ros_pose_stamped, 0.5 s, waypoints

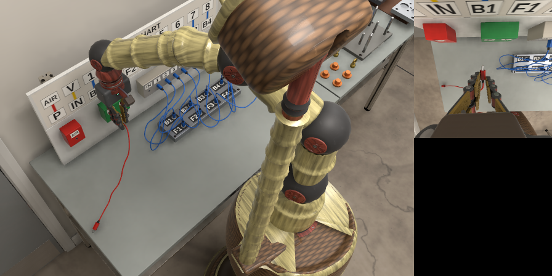R 521 320 244, -1 0 -100, 26 -97 0, 12. Base. Camera -272 497 1287, 48 -30 -83, -50 -86 2
pose: {position: {x: 0.5212, y: 0.3201, z: 0.2443}, orientation: {x: 0.991, y: 0.131, z: -0.006, w: 0.002}}
gripper: {position: 0.0123}
base: {forward: 0.0000, left: 0.0000, turn_left: 0.000}

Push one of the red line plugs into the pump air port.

pose: {position: {x: 0.5717, y: 0.3116, z: 0.1763}, orientation: {x: 0.991, y: 0.131, z: 0.009, w: 0.000}}
gripper: {position: 0.0000}
base: {forward: 0.0000, left: 0.0004, turn_left: 0.000}
